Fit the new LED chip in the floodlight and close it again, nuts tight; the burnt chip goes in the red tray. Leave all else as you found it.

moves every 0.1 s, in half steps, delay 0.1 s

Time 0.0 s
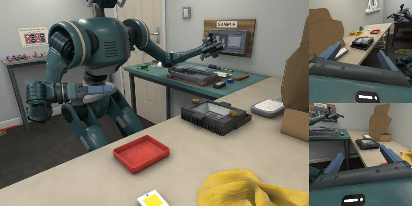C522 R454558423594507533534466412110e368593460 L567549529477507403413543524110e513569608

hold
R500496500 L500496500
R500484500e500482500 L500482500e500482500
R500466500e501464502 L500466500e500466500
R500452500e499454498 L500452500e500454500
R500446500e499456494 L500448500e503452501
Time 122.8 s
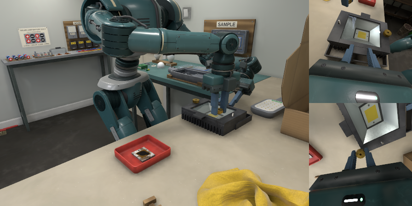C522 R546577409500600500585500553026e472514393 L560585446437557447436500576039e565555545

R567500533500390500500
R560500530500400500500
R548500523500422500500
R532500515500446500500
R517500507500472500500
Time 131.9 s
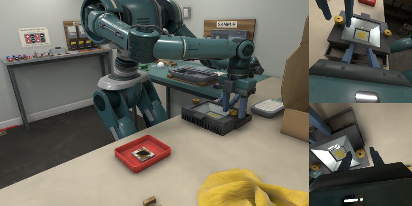C522 R559583417500600500563500422054e487520402 L560585446437557447435500576039e565555545

R500500500500378500500
R500500500500378500500
R500500500501378502500
R500500500501378502500
R500500500501380502500
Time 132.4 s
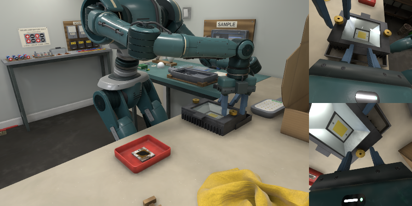C522 R559582417500600500598500521054e487517402 L560585446437557447435500576039e565555545

R500500500501380502500
R500500500501380502460
R500500500501378502460
R500500500500386500460
R500502500500428500460
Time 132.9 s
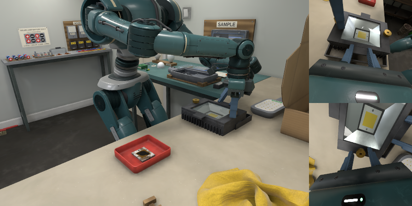C522 R559582417500600500525500597038e487516402 L560585446437557447435500576039e565555545

R499502498500472500467
hold
hold
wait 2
R501500497500550500500
R501500497500600500500
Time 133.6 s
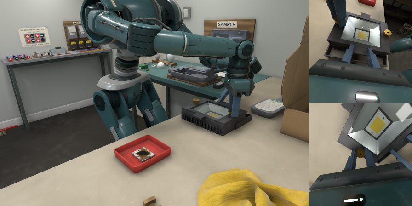C522 R559582417500600500503500600026e487515402 L560585446437557447435500576039e565555545

R501500497500622500500
R501500497499622498500
R501500497499624498500
R501500497499624498500
R501500497499624498500
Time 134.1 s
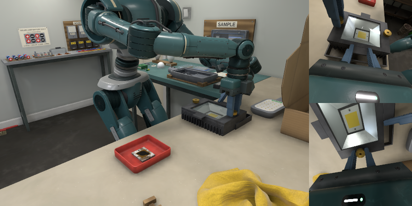C522 R559583417500600500586500551026e487517402 L560585446437557447435500576039e565555545

R501500497499624498500
R501500497499622498500
R501500497497622499500
R501500497497622499500
R501500497499622498500
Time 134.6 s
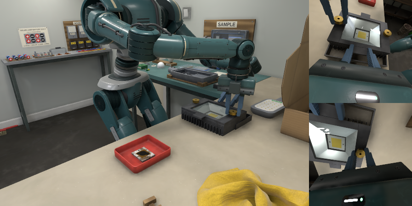C522 R559583417499600501583501445026e487519402 L560585446437557447435500576039e565555545

R501500497499620498500
R501500497497620499500
R501500497497622499500
R501500497497622499500
R501500497497622499500
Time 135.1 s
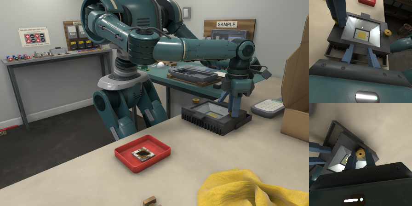C522 R559583417499600501488501401026e486521403 L560585446437557447435500576039e565555545

R501500497497622499500
R501500497497622499500
R501500497497620499500
R501500497497620499500
R501500497498622501500
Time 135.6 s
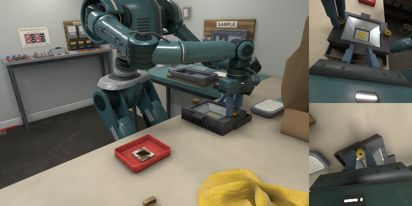C522 R559583417500600501406501466026e486524403 L560585446437557447435500576039e565555545

R501500497498622501500
R501500497498622501500
R501500497500622500500
R503500496499606498528
R503498496500522500500
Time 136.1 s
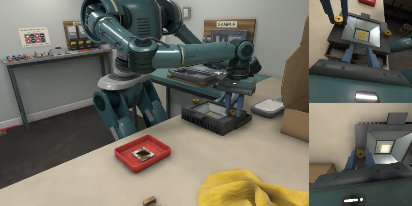C522 R559583417500600501428500569026e485528405 L560585446437557447435500576039e565555545

R500500500501432502500
R501500502500388500500
R500500500500380500500
R500500500500378500500
R500502500501378502500
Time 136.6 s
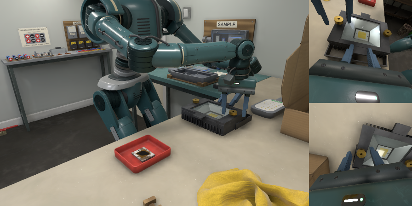C522 R559583417500600500405500530054e486526404 L560585446437557447435500576039e565555545

R500500500499380503500
R500500500500380500500
R500500500500378500500
R499500498500378500500
R500500500501378502500
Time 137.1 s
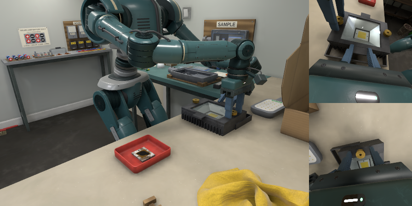C522 R559583417500600500431500428054e486523403 L560585446437557447435500576039e565555545

R500500500501380502500
R501500502500380500500
R500500500500378500500
R499502498501378502500
R500500500501378502500
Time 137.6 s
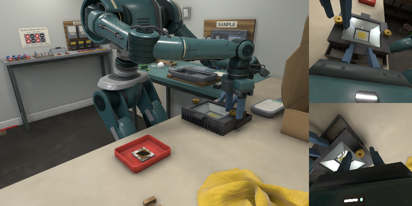C522 R559583417500600500534500406054e486520402 L560585446437557447435500576039e565555545

R500500500501378502500
R500500500500380500500
R500500500500380500500
R500500500501380502500
R500500500501378502500
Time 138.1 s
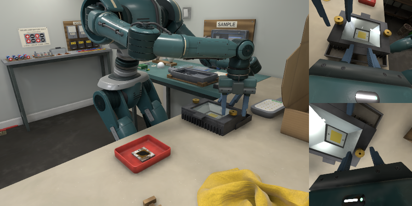C522 R559583417500600500599500488054e487518402 L560585446437557447435500576039e565555545

R500500500501378502500
R500500500501378502500
R500500500501380502460
R500500500500380500460
R500500500500386500460
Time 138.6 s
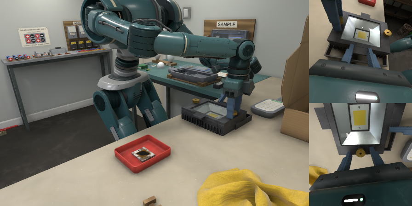C522 R559583417500600500555500583052e487516402 L560585446437557447435500576039e565555545

R500502500501428502460
R500500500500472500466
R500500496500496500500
hold
hold
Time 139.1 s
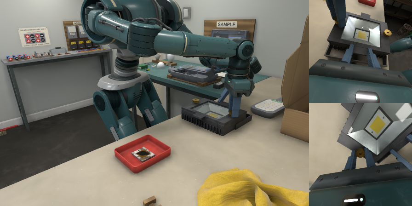C522 R559583417500600500503500600026e487515402 L560585446437557447435500576039e565555545

hold
R500500496498550501500
R500500496497600499500
R500500496499622498500
R500500496499624498500
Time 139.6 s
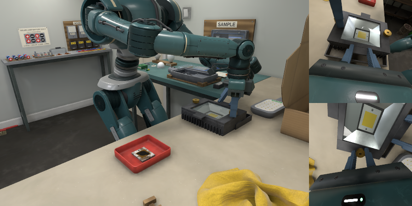C522 R559583417500600500546500589026e487516402 L560585446437557447435500576039e565555545

R501500497497624499500
R501500497497624499500
R501500497499624498500
R501500497499624498500
R501500497499622498500
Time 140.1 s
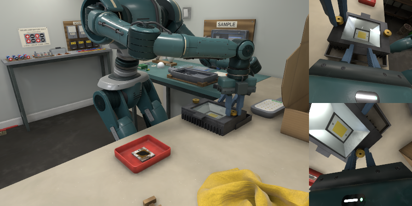C522 R559583417500600500600500497026e487517402 L560585446437557447435500576039e565555545

R501500497499622498500
R501500497497622499500
R503500496497622499500
R504500498497622499500
R503500496498622496500
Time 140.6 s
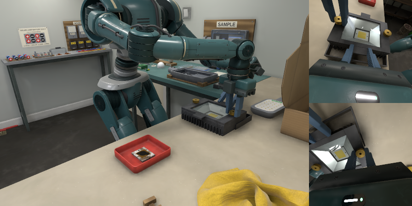C522 R559583417499600501542501409026e487520403 L560585446437557447435500576039e565555545

R503500496496622497500
R503500496497622499500
R504500495497622499500
R504500495497622499500
R503500496497622499500
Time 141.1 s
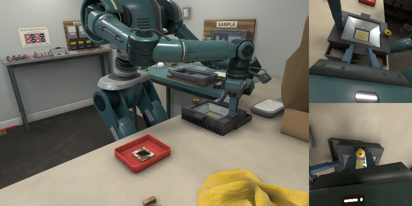C522 R559583417499600501438501422026e486522403 L560585446437557447435500576039e565555545

R503500496497622499500
R502500495497622499500
R502500495497622499500
R502500495497622499500
R502500495497622499500
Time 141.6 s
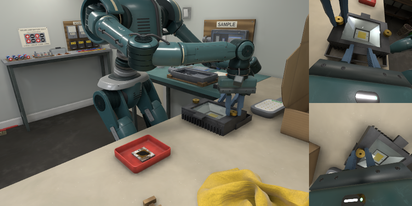C522 R559583417500600501402500520026e486525404 L560585446437557447435500576039e565555545

R502500495497622499500
R502500495499606498528
R500498496499524498500
R498500496498436501500
R499500498498388501500
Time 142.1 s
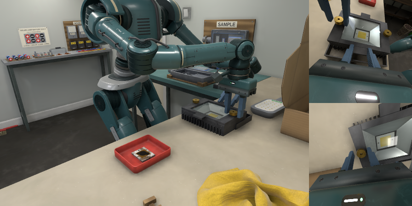C522 R559583417500600500434500575044e485528405 L560585446437557447435500576039e565555545

R500500500501380502500
R500500500501378502500
R500500500500378500500
R500500500500378500500
R500502500501380502500
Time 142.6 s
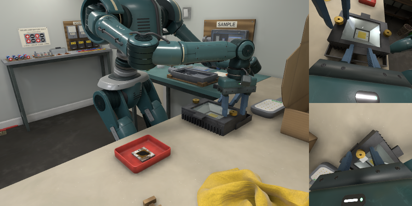C522 R559583416500600500403500475054e486524403 L560585446437557447435500576039e565555545

R500500500501380502500
R500500500500378500500
R500500500500378500500
R500500500501380502500
R500500500501380502500
